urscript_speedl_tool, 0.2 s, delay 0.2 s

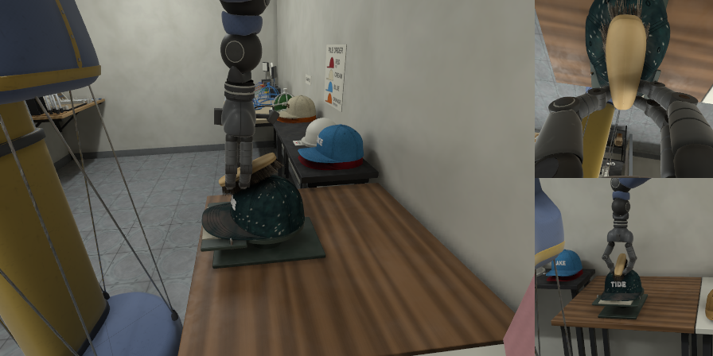R -81 269 591, -12 99 5, 15 7 -99, 31, tips 0 -28 176, 15 26 176, -15 27 177. Base. Camera 469, -1 42 91, 100 3 0

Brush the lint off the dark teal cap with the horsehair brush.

speedl(in_tool([0.257, -0.037, -0.153, 0.00, -0.39, 0.43]), a=5)
rq_move(228)
set_thumb([0.000, 0.000, 0.000])
set_index([0.000, 0.000, 0.000])
set_middle([0.000, 0.000, 0.000])
set_base([0.000, 0.000, 0.00])
